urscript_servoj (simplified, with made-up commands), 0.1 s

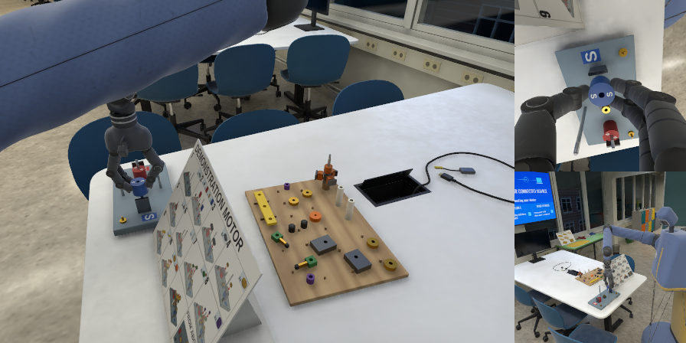R joints 105 27 -111 122 -69 4 59, 608 -45 110, 0 2 -100, -58 82 2, 28, tips 0 -26 176, 15 24 178, -15 25 178. Torso joints 621. Base. Camera 123 -710 650, 71 43 -56, 51 -86 -1
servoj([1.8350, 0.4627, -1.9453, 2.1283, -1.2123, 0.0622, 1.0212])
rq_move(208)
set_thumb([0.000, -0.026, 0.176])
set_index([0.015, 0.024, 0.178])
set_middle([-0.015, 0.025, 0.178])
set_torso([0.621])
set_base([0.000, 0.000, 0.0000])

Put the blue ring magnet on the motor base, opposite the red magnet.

servoj([1.8333, 0.4647, -1.9461, 2.1262, -1.2118, 0.0615, 1.0178])
rq_move(233)
set_thumb([0.000, -0.011, 0.171])
set_index([0.015, 0.014, 0.175])
set_middle([-0.015, 0.012, 0.174])
set_base([0.000, 0.000, 0.0001])
